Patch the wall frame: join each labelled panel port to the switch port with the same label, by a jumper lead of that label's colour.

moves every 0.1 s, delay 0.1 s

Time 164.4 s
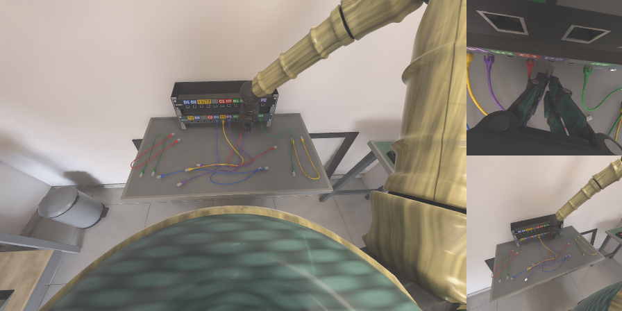C554 R516648403502597524599500488011e586504345 E497554

hold
hold
hold
hold
hold
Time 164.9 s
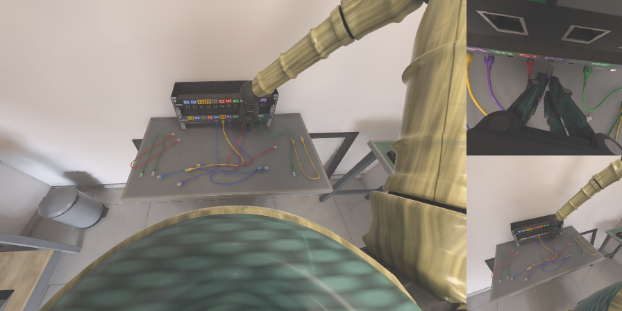C554 R516648403502597524599500488011e586504345 E497554

hold
R500500501
R500500502
R500501502
R500500502
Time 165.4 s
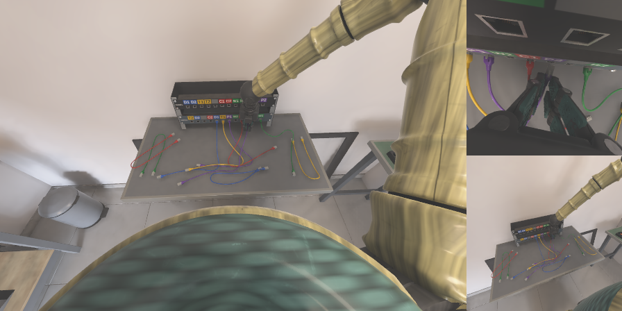C554 R516648404502597524599500488011e586505346 E497554

R499500503
R499500503
R500500503
R500500500
hold
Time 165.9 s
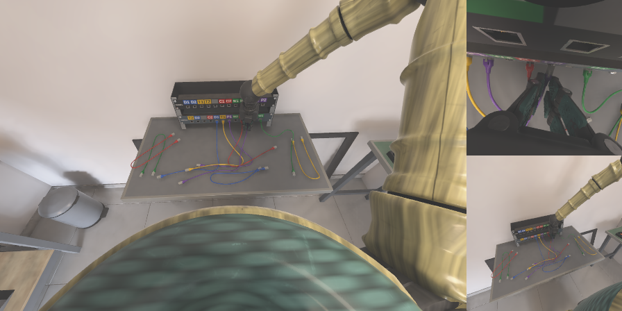C554 R516648405502597524599500488011e586505346 E497554

hold
hold
hold
hold
R499500500
R498500500
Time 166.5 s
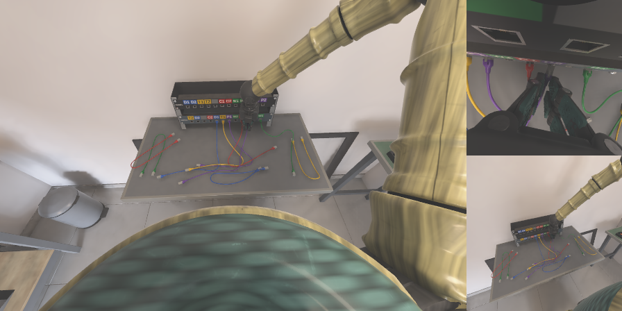C554 R516648404502597524599500488011e586505346 E497554

R497501500
R497502500
hold
R499500500499499500500
R500499501496497501500
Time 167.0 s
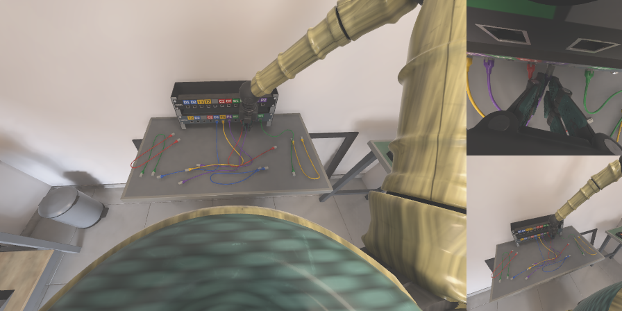C554 R515648405503597524599500488011e585505346 E497554

R502498502493493501500
R504496503491490501500
R504495503491489501500
R503496502495493500500
R501498501
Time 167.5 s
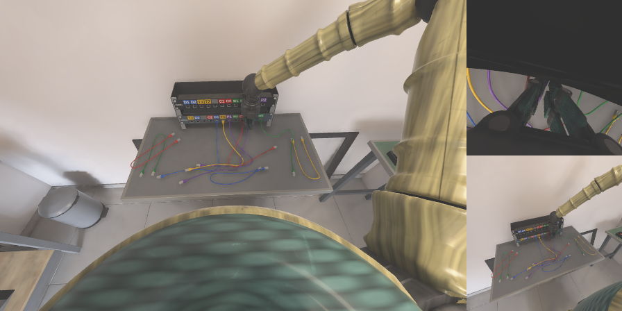C554 R517647405499599511600501502011e595512347 E497554

R499499501500500500500
hold
hold
hold
R500498502503499500500
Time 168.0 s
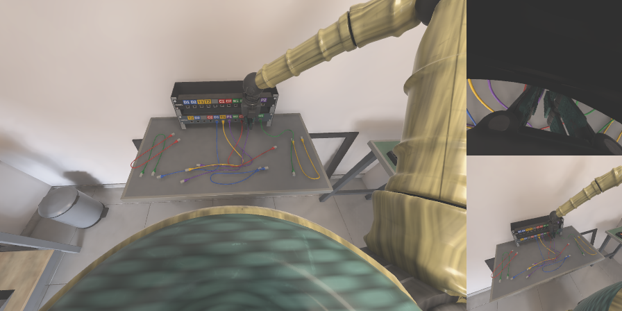C554 R517647406499599510600501503011e595513347 E497554

R501498504505498500500
R501498506507498500500e497493497
R500498507508499500500e495493498
R499499508507500500500
R499499509506500500500
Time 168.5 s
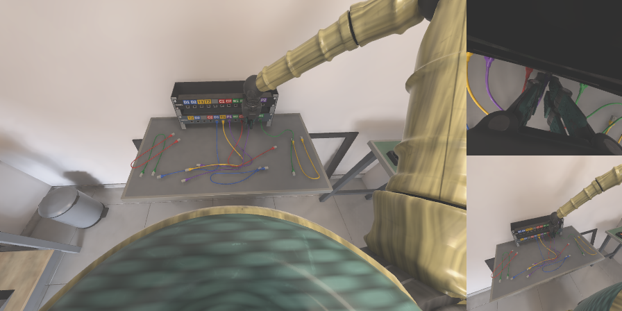C554 R517647407499598518600500505011e594511347 E497554

R499499510
R499499511
hold
R500499507
R500499502
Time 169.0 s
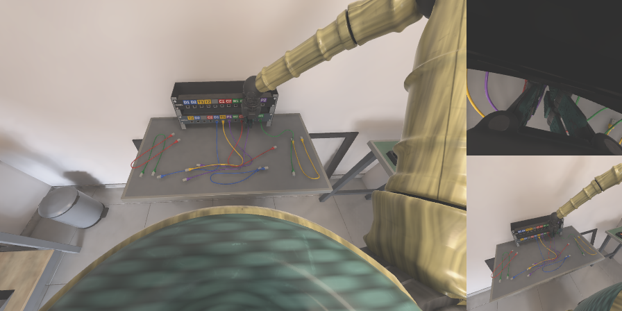C554 R517647408499598521600500505011e593510347 E497554

R500499498
R500499497
hold
hold
R500499499
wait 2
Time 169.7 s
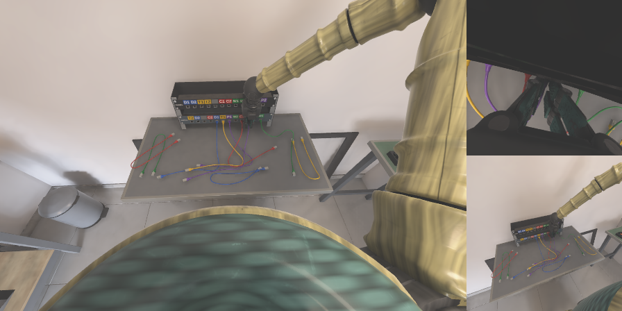C554 R517647408498598522600500506011e592509346 E497554

hold
R500500500
hold
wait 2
R500500499500500500510
R500500499500500500508
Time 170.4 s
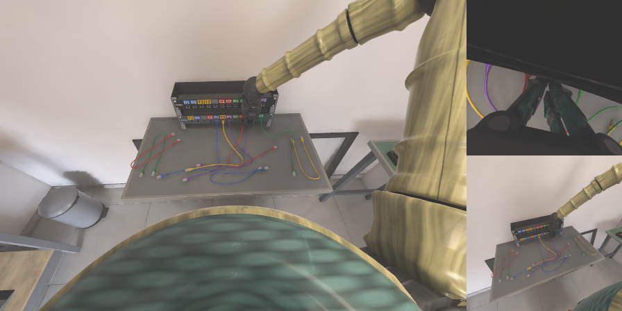C554 R517647408498598522600500506011e592509346 E497554

hold
hold
R499497499
R500487493
R498479484500501500507
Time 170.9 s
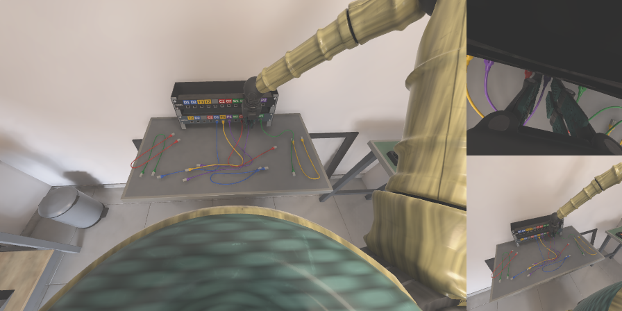C554 R517646407498598522600500506020e593507345 E497554

R490479473500503500500e497480488
R477486467499505500500e485482493
R457496477497509500500e464490505
R441502490496512500500e447500515
R433505495496513500500e441506518
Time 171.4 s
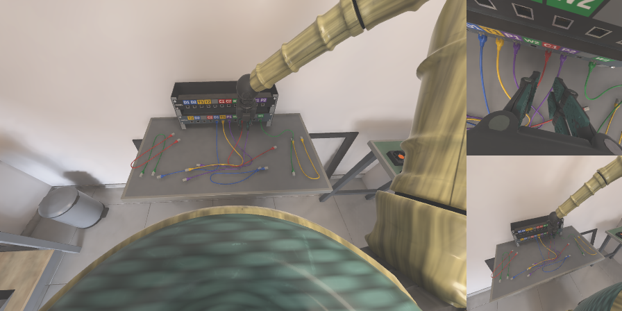C554 R508639396500598521600501497027e585500343 E497554

R433505495496513500500e442509516
R435504494497514501500e444511513
R435504494497514501500e446513511
R434504495497513502500e447515509
R433505495497513502500e448517507
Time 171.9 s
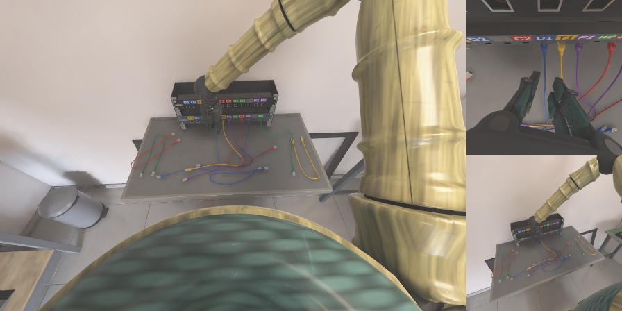C554 R469642392505599513595499470027e548506351 E497554

R434504494497514502500e449518505
R435504494497514502500e450519503
R435504495498513502500e451521501
R438507495498512502500e454522499
R449511496498511502500e461522499
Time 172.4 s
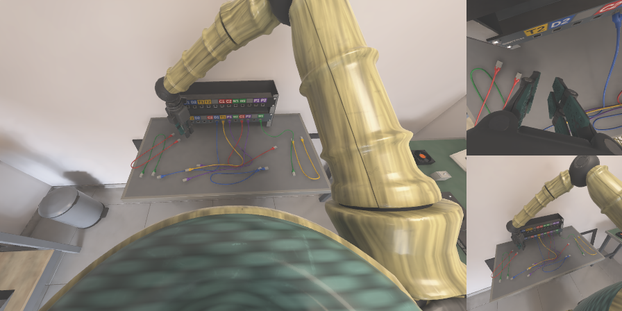C554 R434645388505600506585499447027e521517352 E497554

R464516497498510502500e470521500
R480519499499507502500e482518502
R492518500500504502500
R498514500500503501500
R499510500
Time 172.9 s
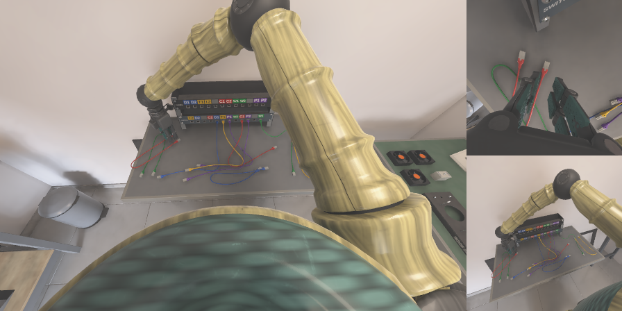C554 R419653387503600503576499436027e511526352 E497554

R500507500500501501500
R500505500
R501503500
hold
R500501500
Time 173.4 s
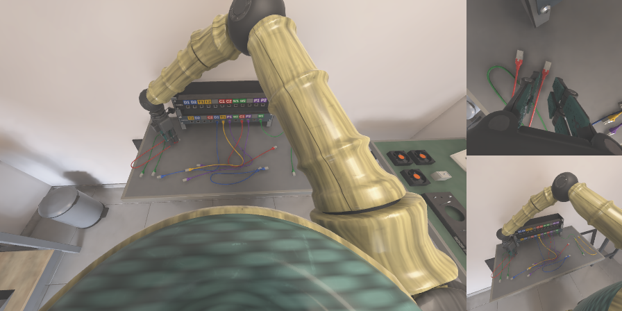C554 R419656387502600502575500434027e510528353 E497554

hold
hold
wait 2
R500501500500500500493
R500507501
R499515502
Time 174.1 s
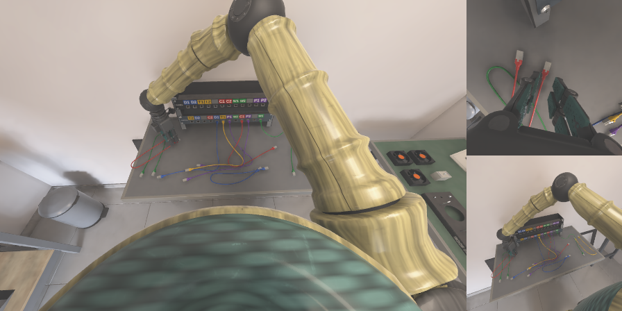C554 R419657387502600502576500434027e510528353 E497554

R499518502e496513503
R499516502e497514504
R499509501
hold
hold
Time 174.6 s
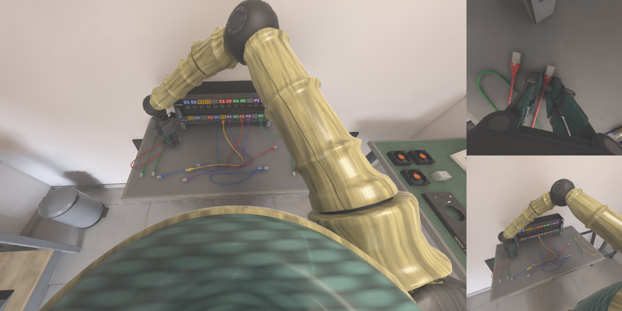C554 R419664388502600502576500434019e509534354 E497554

R500501500500501500481
hold
R500501500501500500500
hold
hold
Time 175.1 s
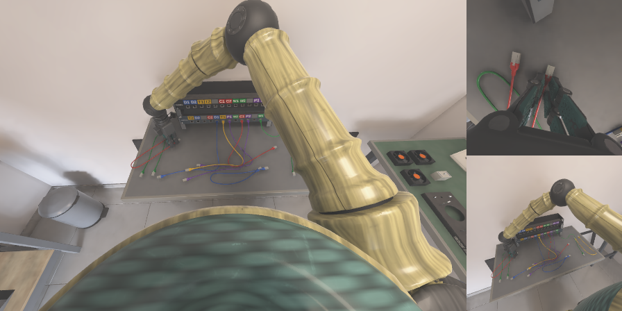C554 R419664388502600502575500434011e509533354 E497554

hold
R500489500
R501476498501498499500
R506461491501496499500e511470493
R512452482501495499500e518460490
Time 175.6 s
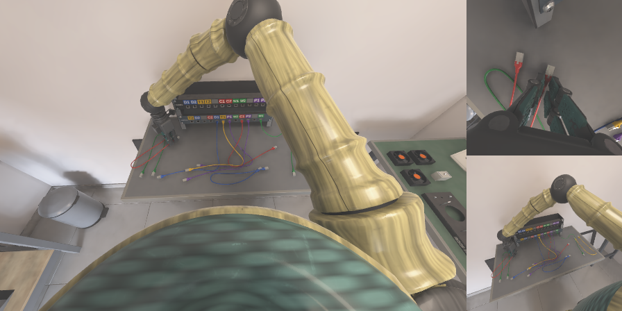C554 R419657387503600503576500436011e509529352 E497554

R518447475501495499500e523452486
R522447468501495498500e525450482
R524447465501494498500e527450479
R524447465501494498500e529452477
R524447465501494498500e530455476
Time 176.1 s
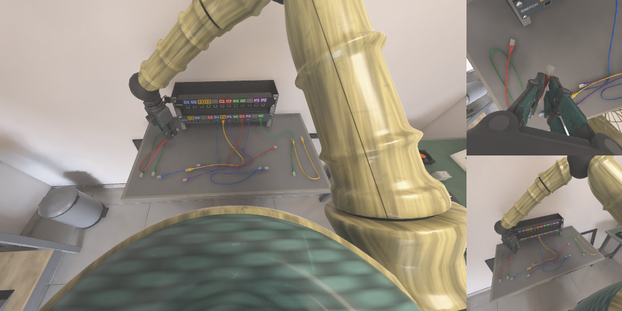C554 R430630372504600507583501444011e521504344 E497554

R525447465501494498500e531458475
R524447465501494498500e533460473
R524448465501494498500e534463472
R526448466501494498500e537466471
R528453470501493498500e539470473
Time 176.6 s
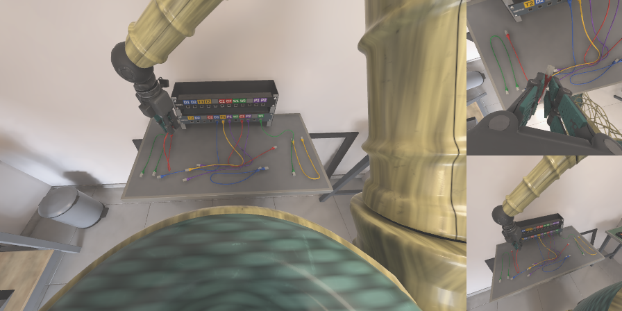C554 R443602354505599512588501453011e538481330 E497554

R533476489503490498500e536484485
R536504510504488498500e530498499
R528531529503490498500e515512514
R518546539502493498500e500521524
R511552541502494499500e492526527
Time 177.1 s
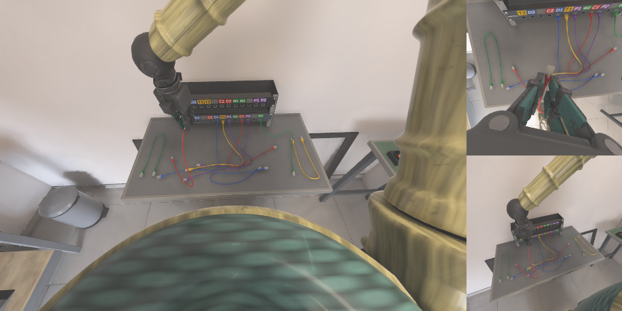C554 R460604359506598518596500470011e554478328 E497554

R510551540503494499500e491527526
R512551540503494499500e491528526
R512551541503494500500e492530526
R511551542503494500500e492532525
R510550540503494500500e492533524
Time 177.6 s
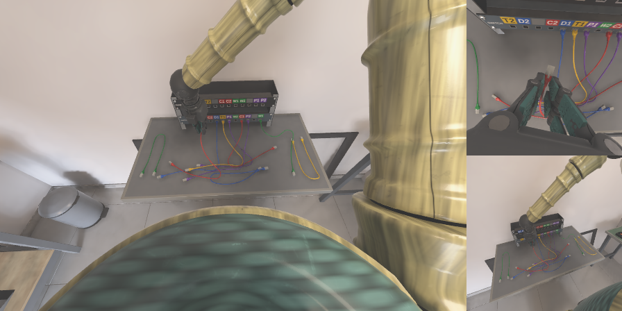C554 R465631381504597522598500481011e550494343 E497554

R507542536503495500500e493530520
R504532531503496500500e493525516
R501521525502497500500e495519512
R499513519502498500500e496513508
R498507513
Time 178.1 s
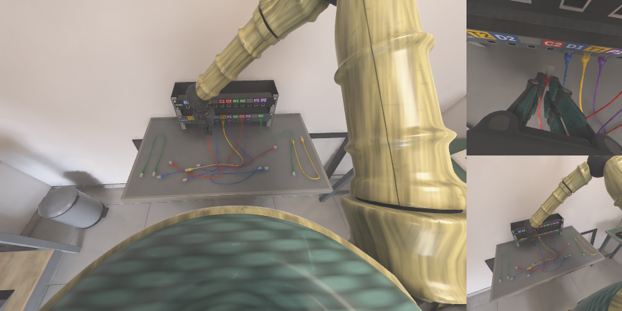C554 R467647395503597525599500488011e548506350 E497554

R499503510
R500501507
R500501505
R500500503
R499500502
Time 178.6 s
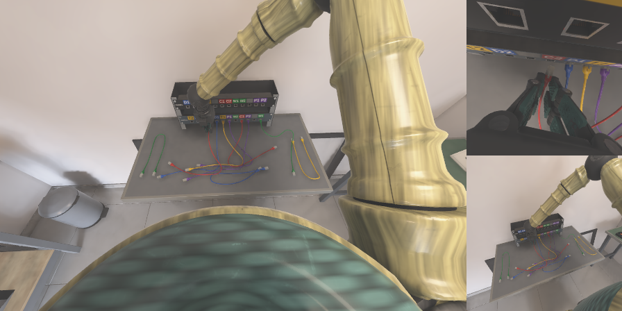C554 R467648400503597526599500488011e547509352 E497554

hold
hold
R500499500
hold
hold
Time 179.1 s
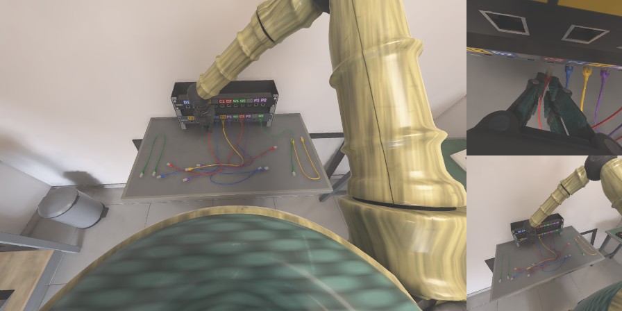C554 R467648400503597526599500488011e547509352 E497554

hold
hold
hold
hold
R500500500
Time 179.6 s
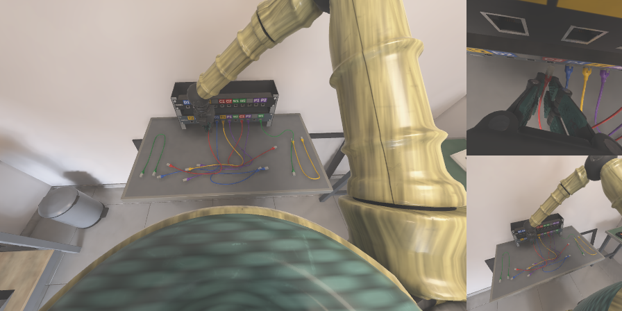C554 R467648400503597526599500488011e547509352 E497554

R500501501
R500501502
R500501503
R500500503501500501500
R500499503
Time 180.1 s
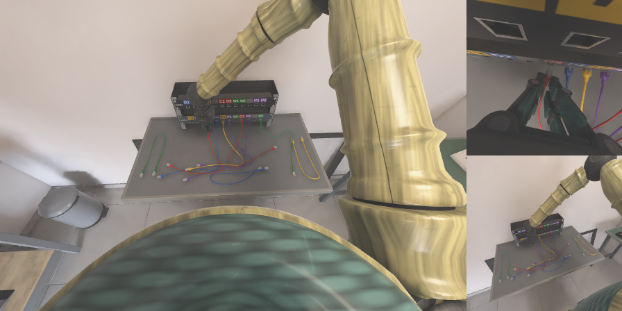C554 R467649401502596526599501488011e547510353 E497554

R500499503
R500500503
R500500500
hold
hold
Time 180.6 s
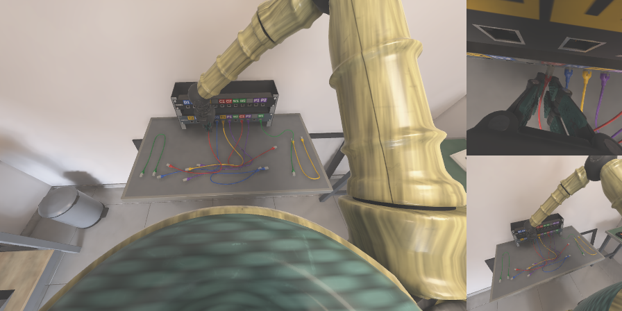C554 R467648402502596527599501488011e547510353 E497554

hold
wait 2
R498500500500499499500
R497501499
R496502499
R496503500
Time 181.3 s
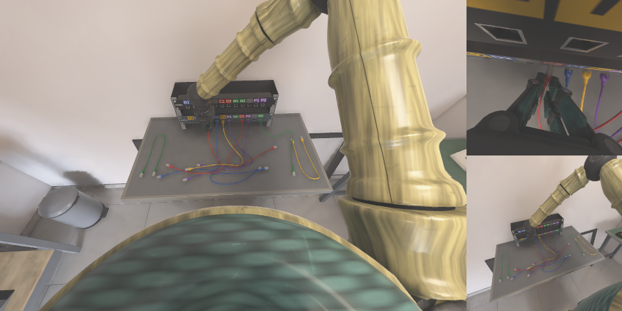C554 R467648402503596527599500489011e546509352 E497554

hold
R499501501499499501500
R500499502496496501500
R502498503493493501500
R503496504491490501500
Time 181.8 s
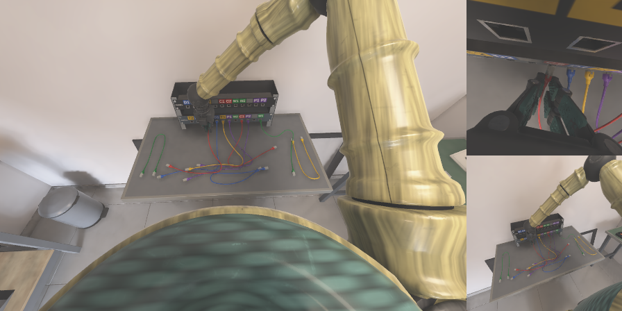C554 R466649402502597523600500492011e550512354 E497554

R504495503490489501500
R503497503493493500500
R501498501498497500500
hold
hold
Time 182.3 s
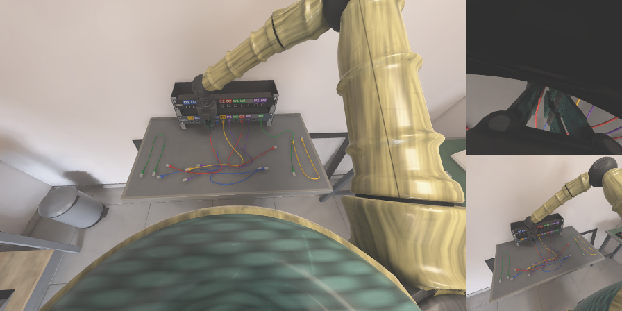C554 R468647403499599512600500504011e557518357 E497554

R500499503503498500500
R500498505505497500500
R500498506506498500500e497494497
R500499507507500501500
R500499508506500501500
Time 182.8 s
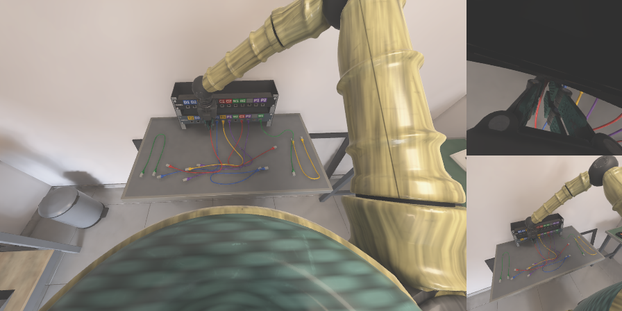C554 R468647404499598517600500506011e556515356 E497554

R500499510505500500500
R499499511
R499499512
hold
R500500508
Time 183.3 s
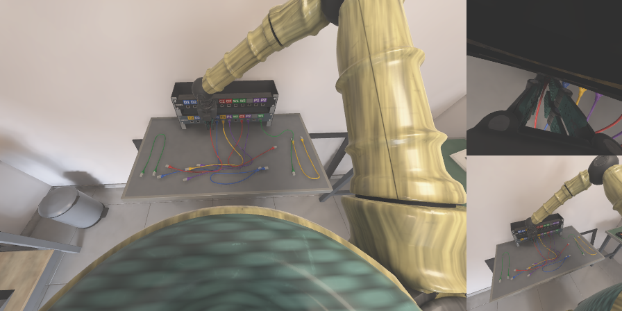C554 R468647406499598521600500506012e555515356 E497554

R500499502
R500499498
hold
R500499498
hold
